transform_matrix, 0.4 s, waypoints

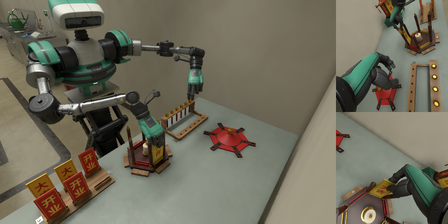R 601 -37 161, -2 10 -99, 100 -8 -3, 0, tips 15 39 124, 24 50 126, 7 52 125, -10 43 56, -22 42 51. L 536 272 242, 0 0 -100, -58 81 0, 34, tips 15 -22 124, 24 -71 125, 6 -71 126, -10 -40 66, -21 -39 59. Base. Camera 1018 -415 689, -57 61 -55, 73 68 -1
right matrix: 0.083 0.996 -0.022 0.601 0.992 -0.080 0.102 -0.037 0.099 -0.030 -0.995 0.161; gripper: 0.000; thumb: 0.015 0.039 0.124; index: 0.024 0.050 0.126; middle: 0.007 0.052 0.125; ring: -0.010 0.043 0.056; little: -0.022 0.042 0.051
left matrix: -0.814 -0.580 -0.004 0.536 -0.580 0.814 -0.002 0.272 0.005 0.001 -1.000 0.242; gripper: 0.034; thumb: 0.015 -0.022 0.124; index: 0.024 -0.071 0.125; middle: 0.006 -0.071 0.126; ring: -0.010 -0.040 0.066; little: -0.021 -0.039 0.059
base: 0.000 0.000 0.000

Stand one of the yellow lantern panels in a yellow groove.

right matrix: 0.075 0.995 0.066 0.590 0.995 -0.080 0.065 -0.032 0.069 0.060 -0.996 0.157; thumb: 0.024 0.083 0.095; index: 0.015 0.025 0.111; middle: 0.004 0.030 0.111
left index: 0.024 -0.071 0.126; ring: -0.010 -0.040 0.065; little: -0.022 -0.040 0.059
